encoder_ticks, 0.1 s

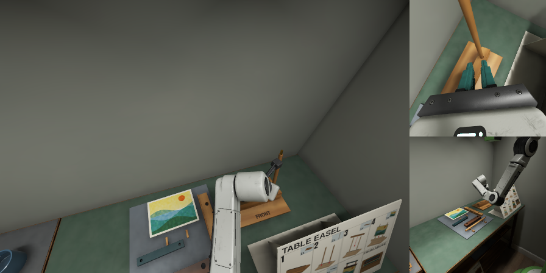R joints -83 23 83 102 -52 -77 -150, 783 -43 162, 37 -50 -78, -63 -75 18, 19. Torso joints 600. Base. Camera 522 195 721, 68 0 -73, 1 -100 0
1108,2314,2995,3212,1456,1170,343,19,600,0,0,2048

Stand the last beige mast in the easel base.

1073,2383,3039,3234,1473,1089,354,19,601,0,0,2048
